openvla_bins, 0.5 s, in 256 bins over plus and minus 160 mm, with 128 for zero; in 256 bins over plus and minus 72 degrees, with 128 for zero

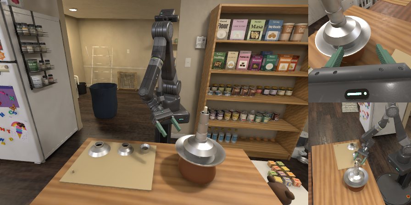R 85 140 734, 49 73 -49, -82 19 -54, 80. Base. Camera 565, 3 -94 -35

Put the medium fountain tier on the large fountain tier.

34 136 158 127 154 138 187 128 128 128
